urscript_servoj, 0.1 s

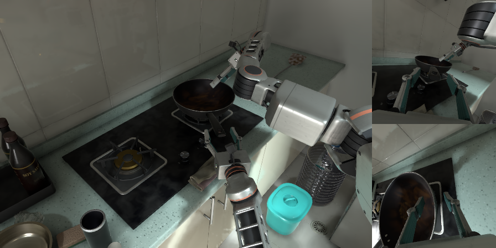R joints 119 34 84 79 72 131 -115, 454 -851 103, 62 -5 -78, -54 -75 -38, 60. L joints 90 -18 -87 73 8 -9 -115, 495 -451 132, 11 -99 -1, -99 -11 -1, 81. Torso joints 145. Camera 637 269 743, -3 -79 -62, -100 3 0
servoj([2.0849, 0.5998, 1.4713, 1.3872, 1.2641, 2.2820, -2.0010]) # right
rq_move(149) # right
servoj([1.5697, -0.3172, -1.5241, 1.2741, 0.1335, -0.1523, -2.0085]) # left
rq_move(112) # left
set_torso([0.145])

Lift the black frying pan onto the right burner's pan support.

servoj([2.1018, 0.6015, 1.4632, 1.3929, 1.2438, 2.2903, -2.0137]) # right
servoj([1.5700, -0.2977, -1.5228, 1.3056, 0.1369, -0.1666, -2.0042]) # left
